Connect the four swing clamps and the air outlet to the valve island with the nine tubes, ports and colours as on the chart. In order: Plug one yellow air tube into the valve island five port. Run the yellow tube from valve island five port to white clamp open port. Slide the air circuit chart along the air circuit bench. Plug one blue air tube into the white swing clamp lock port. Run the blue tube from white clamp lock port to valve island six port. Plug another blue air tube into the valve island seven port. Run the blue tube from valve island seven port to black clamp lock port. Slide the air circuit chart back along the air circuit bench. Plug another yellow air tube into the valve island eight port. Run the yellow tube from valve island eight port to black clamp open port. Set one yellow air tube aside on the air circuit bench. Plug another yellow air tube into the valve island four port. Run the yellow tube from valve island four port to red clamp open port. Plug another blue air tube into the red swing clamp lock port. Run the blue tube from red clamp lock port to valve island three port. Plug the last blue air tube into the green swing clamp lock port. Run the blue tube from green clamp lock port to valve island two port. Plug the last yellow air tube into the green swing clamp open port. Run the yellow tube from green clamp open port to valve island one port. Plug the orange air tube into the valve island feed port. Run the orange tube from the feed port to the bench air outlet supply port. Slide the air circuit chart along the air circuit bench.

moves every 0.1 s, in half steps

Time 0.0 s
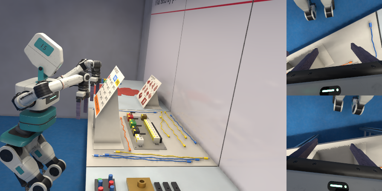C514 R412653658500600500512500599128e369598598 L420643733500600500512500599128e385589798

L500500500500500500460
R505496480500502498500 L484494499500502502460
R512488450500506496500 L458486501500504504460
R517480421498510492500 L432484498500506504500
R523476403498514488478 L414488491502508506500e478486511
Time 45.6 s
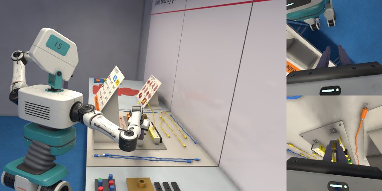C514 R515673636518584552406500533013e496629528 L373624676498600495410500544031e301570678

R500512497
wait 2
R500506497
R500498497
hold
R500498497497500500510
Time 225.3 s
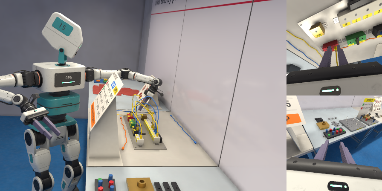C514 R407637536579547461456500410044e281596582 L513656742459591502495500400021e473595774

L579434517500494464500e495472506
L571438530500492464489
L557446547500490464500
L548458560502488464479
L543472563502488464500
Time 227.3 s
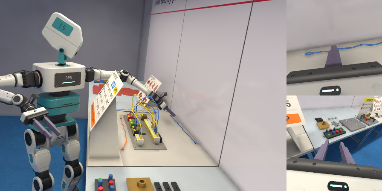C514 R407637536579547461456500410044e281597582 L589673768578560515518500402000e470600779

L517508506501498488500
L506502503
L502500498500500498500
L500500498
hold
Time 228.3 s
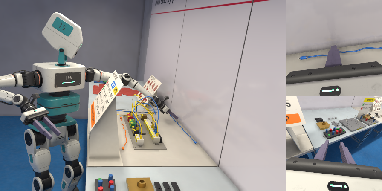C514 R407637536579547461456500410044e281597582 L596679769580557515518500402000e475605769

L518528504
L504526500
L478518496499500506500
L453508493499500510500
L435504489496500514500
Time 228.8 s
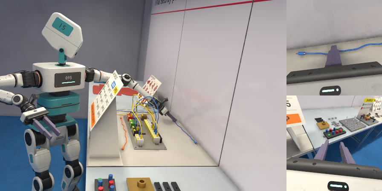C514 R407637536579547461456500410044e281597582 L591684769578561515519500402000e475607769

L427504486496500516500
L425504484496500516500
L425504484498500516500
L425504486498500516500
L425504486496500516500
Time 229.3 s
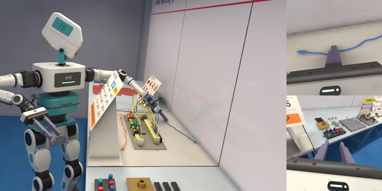C514 R407637536579547461456500410044e281597582 L571684765569571513519500402000e466601784

L425504486496500516500
L429500486496500516500
L445482490498500514500
L464462494499500510500
L482450496
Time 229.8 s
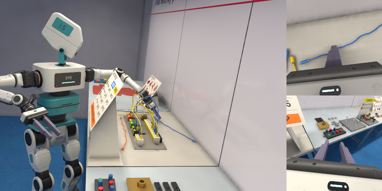C514 R407637536579547461456500410044e281597582 L557680762561578512519500402000e458599793

L494452499
L500470500
hold
hold
hold
L495496509500490502500
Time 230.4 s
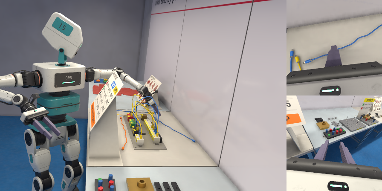C514 R407637536579547461456500410044e281597582 L556674762561579512519500402000e456599795

L490492519500478502500
L485488523498470502500
L483488526498466504510
L485484526500464504508
L487482527500464504516
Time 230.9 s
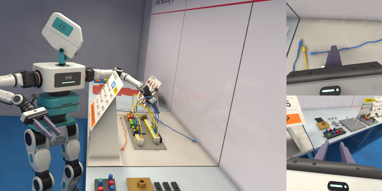C514 R407637536579547461456500410044e281597582 L552670768553581526545500411000e457599794

L489478527498464504500
L489476523498464504516
L489476523498462504500
L492476521498462504525
L494480521498464504500
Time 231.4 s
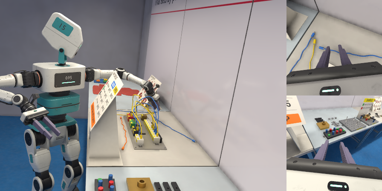C514 R407637536579547461456500410044e281597582 L550664775539583540573499431032e462598789

L494482521498464504500
L492484519498464504500
L492486519498464502500
L492488517498464502500
L492492517496464502500
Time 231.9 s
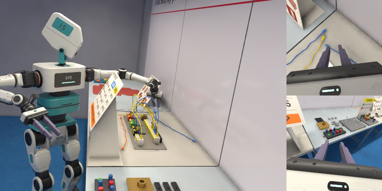C514 R407637536579547461456500410044e281597582 L547660780521585548592500460032e467597783

L492500519496464500500
L490510521498464500500
L489522523498464502500
L489532525496464502500
L489546527496464500500e517504476
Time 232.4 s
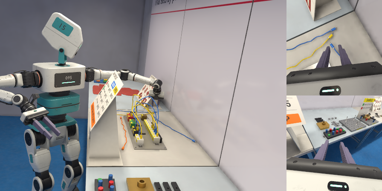C514 R407637536579547461456500410044e281597582 L545664786503587549600500493032e471598776

L489554529496466500500
L491552525498472500500
L492544517498478500500
L497524510498488498500
L500508504
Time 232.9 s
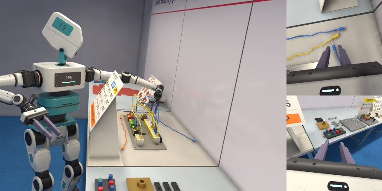C514 R407637536579547461456500410044e281596582 L542676792492588546599500517032e475601770

hold
hold
L500520504
L497538506
L497542506
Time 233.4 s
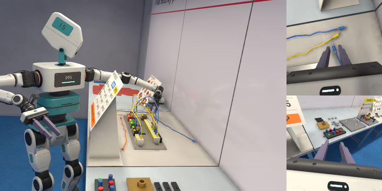C514 R407637536579547461456500410044e281596582 L542680793492588546599500517032e475603770

L500536502
L500522500
L500510500
hold
hold
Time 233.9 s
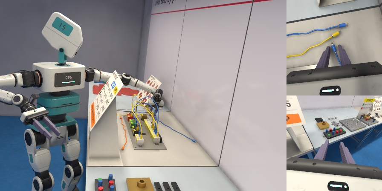C514 R407637536579547461456500410044e281596582 L542685793492588546599500517032e475605768

L500502500500500500468
hold
hold
hold
hold
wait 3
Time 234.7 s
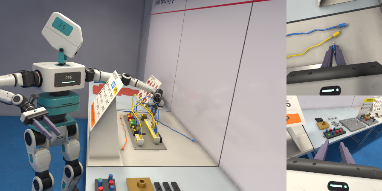C514 R407637536579547461456500410044e281596582 L542685793492588546599500517012e475605768

L502476500498500500500
L502448498494500499500
L498424496484500498500
L497412494474500495500
L495416491468498494500
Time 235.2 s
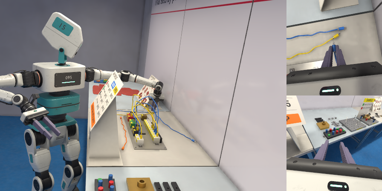C514 R407637536579547461456500410044e281596582 L542670792494593536599500517012e472599776

L489432487464498494500
L480462482464498494500
L472490479464498494500
L466512478464498494500
L460524475462498494500
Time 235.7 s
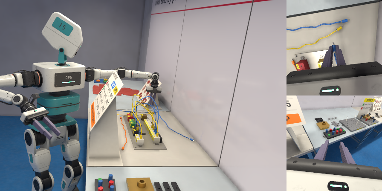C514 R407637536579547461456500410044e281596582 L536662787500600504598499519012e461597790

L455524471462498494500
L447516468462498494500e434510553
Re500506500 L440508463462498494500e426518554
L432498458462500494500e418520549
L423490451462502494500e408516546
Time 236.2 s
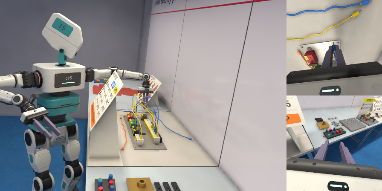C514 R407636536579547461456500410044e281597582 L521665778507595471598499520012e442600805

L417484448462502494500e405522540
L421478449462502494500e410528530
L427476452462502494500e417532521
L438480457462502494500e428534512
L450482460462502494500e439538505
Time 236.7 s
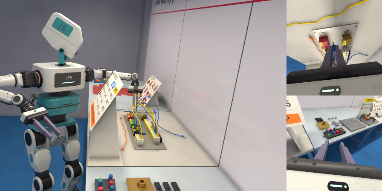C514 R407637536579547461456500410044e281596582 L501660765512580441598499519012e418607812

L464486466462502494500
L475488471462502494500
L483488474462500494500
L487492476466500494500
L490510483474500495500
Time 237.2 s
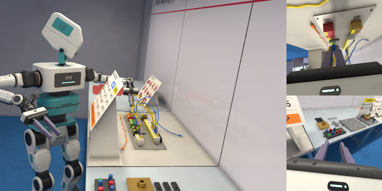C514 R407637536579547461456500410044e281597582 L495657758516557419598500519012e408618811

L493528489482500496500e491538489
L496540496490500499500e497532490
L498542500e501520492
L500528500
hold
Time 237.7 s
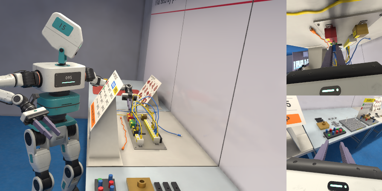C514 R407636536579547461456500410044e281596582 L493665756516546413598500519012e408625809

L500502500
hold
hold
L500504500
L500510500
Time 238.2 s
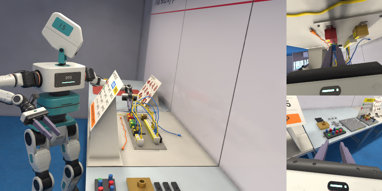C514 R407637536579547461456500410044e281596582 L493666756516547413598500519012e408625809

L500512500
L500510500
L500510500
L500510500
L498508500
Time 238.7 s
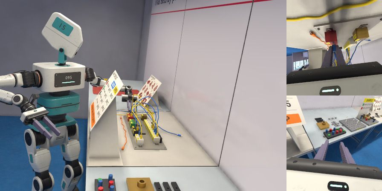C514 R407637536579547461456500410044e281596582 L493669756517547413598500519012e408625809

hold
hold
L498516500
L498526500
L498532500
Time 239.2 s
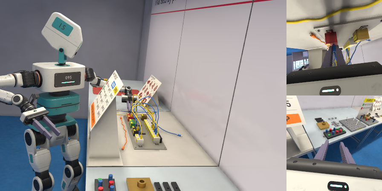C514 R407637536579547461456500410044e281596582 L493670756517545413598499519012e408626809

L498536498
L498530500
L498530500506500503500
L498524500
L498518500
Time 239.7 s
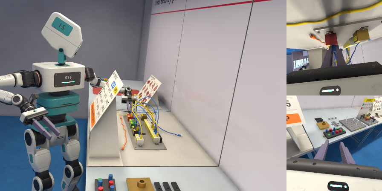C514 R407637536579547461456500410044e281596582 L493671756517544412598499519012e408627808

hold
L498516500e500504500
hold
hold
hold
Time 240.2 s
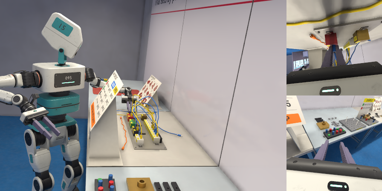C514 R407637536579547461456500410044e281597582 L493671756517545412598499519012e408628808

hold
L498508500
L498500500
L498498500
L498498500502500502510
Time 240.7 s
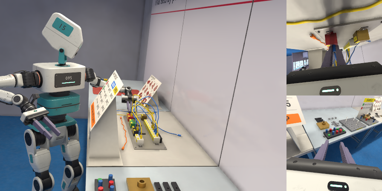C514 R407637536579547461456500410044e281597582 L493671756517547413598500519012e408627809

L498498500500500500509
L498498500500502500500
hold
hold
hold
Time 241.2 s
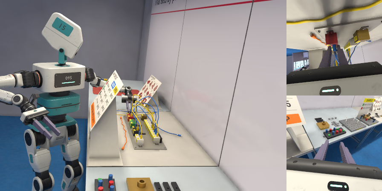C514 R407637536579547461456500410044e281597582 L493671756516547413598500518021e408626809

L500496504
L498482516
L494466532
L490456549502502500500
L487452565506504501500e503474508
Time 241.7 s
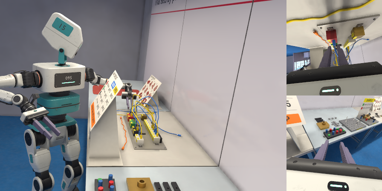C514 R407637536579547461456500410044e281597582 L492664762516547413598500518021e407623810

L485450579508508501500e513468510
L484452589512512503500e527462509
L490452585516516504500e543452509
L500456572520522502500e558446504
L512470536524526501500e564444501
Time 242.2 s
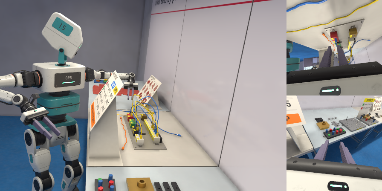C514 R407637536579547461456500410044e281597582 L490650785503560420600500503021e416611812

L524484499528526501500e561442497
L533496472528526499500
L539504460527528497504
L539506458527528495500
L541504458527526495500
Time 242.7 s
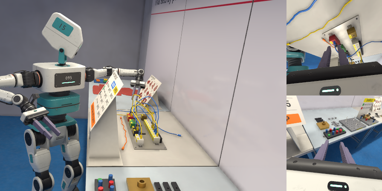C514 R407637536579547461456500410044e281597582 L499650777486579440597500477025e432600809

L541502458527526493500
L541502458525526491500
L543502458525526491500
L543502458525526489507
L543500457524526487500
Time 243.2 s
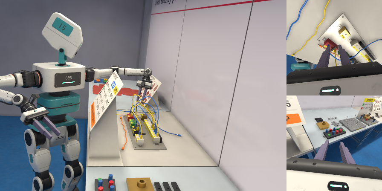C514 R407637536579547461456500410044e281597582 L510650765482592465589500454032e448597801

L545498459524526487500
L545496459524526487500
L542496462520524486500
L527496477511514489500
hold
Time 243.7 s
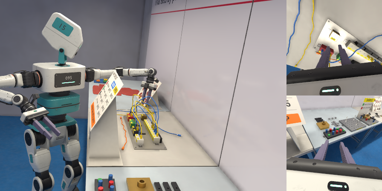C514 R407637536579547461456500410044e281597582 L520649757486598483578500438032e459597792

L502500500500500498500
hold
L504500496502502498500
L520496482509510493500
L538492466516520486500
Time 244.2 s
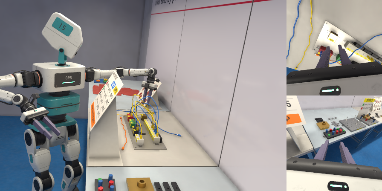C514 R407636536579547461456500410044e281597582 L523648754490599488575500434032e460597791

L547490457520526482500
L549488457520526480500
L549486457519526478500e528492463
L549484457517526478500e522488464
L549482455515526477500
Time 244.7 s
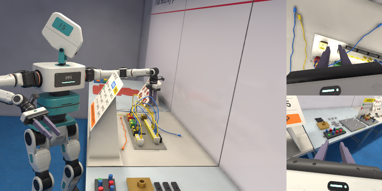C514 R407637536579547461456500410044e281596582 L535645743507600505558500419032e469595780

L549480455515526475500
L549480453515526475500
L551480453513526473500
L551478453511526473500
L551478453509524473500
